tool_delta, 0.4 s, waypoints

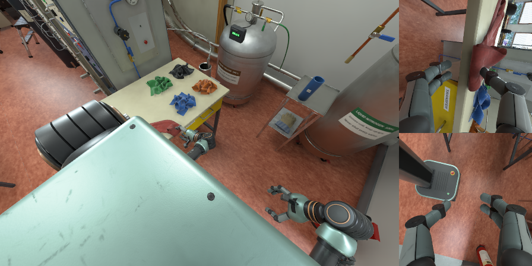R 293 625 39, -35 90 24, 43 -7 90, 55, tips 0 -36 145, 12 35 147, -12 36 147. L -124 742 434, -73 47 50, -39 -88 27, 52, tips 0 35 145, 12 -33 147, -12 -34 146. Base. Head 40 60. Camera 1517, 0 87 50, 100 0 0

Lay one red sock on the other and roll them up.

R500500500500500500501t500500500i500501501m500499500 L499499499495499500497t500498500i500500500m500500500 B500500500 E500500
